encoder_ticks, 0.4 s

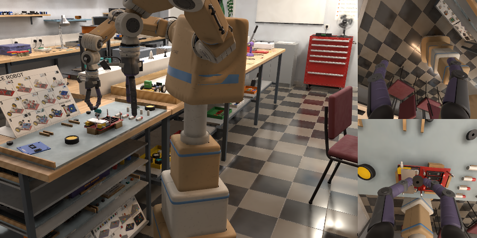R joints 103 34 -125 92 -62 10 -84, 420 -305 120, 0 0 -100, -62 -78 0, 18, tips 0 -17 145, 0 18 146. L joints 141 46 -124 129 -74 29 -104, 305 311 300, 0 0 -100, 0 -100 0, 126, tips 0 75 146, 0 -74 147. Torso joints 610. Base. Camera 407 1311 588, -23 -92 -32, -97 24 2
3219,2430,629,3091,1342,2157,1090,18,0,-17,145,0,18,146,3654,2576,639,3511,1208,2381,866,126,0,75,146,0,-74,147,610,0,0,2048

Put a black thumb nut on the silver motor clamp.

3235,2432,608,3141,1364,2146,748,3,0,-5,141,0,0,139,3654,2576,639,3512,1208,2381,867,126,0,75,146,0,-74,147,609,0,0,2048
